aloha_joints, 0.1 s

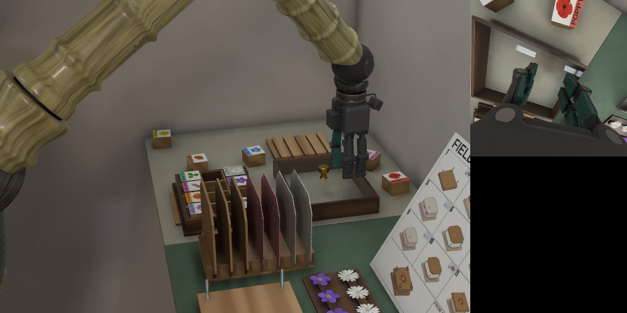R joints 131 18 3 85 -19 -47 32, 839 -374 89, -1 0 -100, -50 -87 0, 51. Torso joints 634. Base. Camera -394 -1237 832, 64 63 -43, 69 -73 -4
[2.280, 0.307, 0.058, 1.484, -0.333, -0.822, 0.560, 0.45, 0.634, 0.000, 0.000, 0.000]

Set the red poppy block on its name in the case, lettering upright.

[2.204, 0.333, 0.091, 1.324, -0.344, -0.901, 0.509, 0.45, 0.632, 0.000, 0.000, 0.000]
